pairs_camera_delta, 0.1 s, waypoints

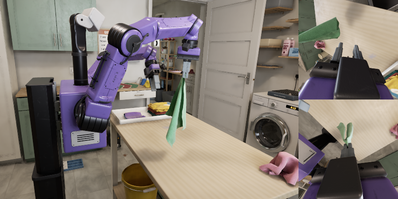R 163 -112 928, -7 93 37, 99 12 -11, 2. L 35 -64 1126, 18 96 -21, -43 27 86, 35. Base. Camera 1357, 2 -97 -24

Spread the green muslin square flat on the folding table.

R: position x=+1 y=-7 z=-2 rotation rx=-3.2 ry=+14.9 rz=+4.3 grip=-2 | L: position x=+0 y=+1 z=+13 rotation rx=-6.6 ry=-10.0 rz=+1.6 | base forward=+0 left=+0 turn_left=+0.0
